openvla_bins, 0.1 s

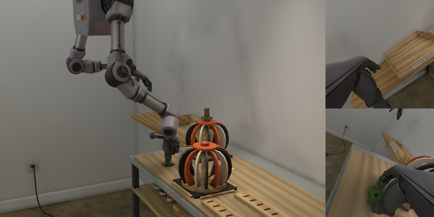R 23 248 1955, 0 98 21, 6 -21 97, 47, tips 15 17 124, 23 79 125, 5 78 125, -11 40 66, -27 37 60. L -133 -114 2576, 0 98 21, -90 10 -43, 96, tips 15 12 123, 26 -105 124, 5 -106 125, -16 -106 122, -40 -102 103. Base. Camera 697, 0 -98 -21

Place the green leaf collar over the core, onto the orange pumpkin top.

128 129 128 128 128 128 124 128 128 128 128 128 128 128 128 128 128 128 128 128 128 128 128 128 128 128 128 128 255 128 128 128 128 128 128 128 128 128 128 128 128 128 128 128 128 128 128
